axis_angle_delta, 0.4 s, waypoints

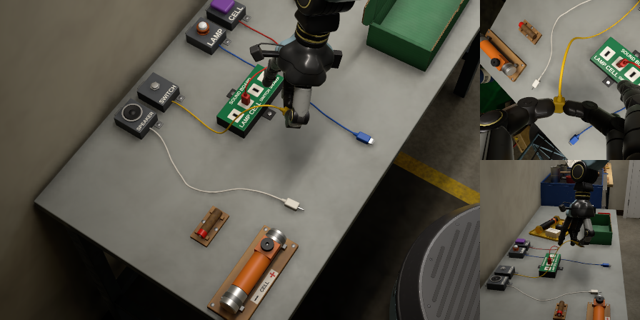R 616 119 158, 7 34 -94, 47 -84 -27, 10, tips 0 -19 158, 30 96 176, 0 14 160, -30 94 176. Camera 338 885 1456, 22 -43 -88, -91 -41 -3

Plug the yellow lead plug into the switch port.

position: 3.8 -3.2 1.3; rotation: 0.49 -0.66 0.58 17.5; gripper: 0.0; thumb: 0.0 1.6 -0.9; index: 0.0 0.0 0.0; middle: 0.0 -2.4 -1.5; ring: 0.0 0.0 0.0
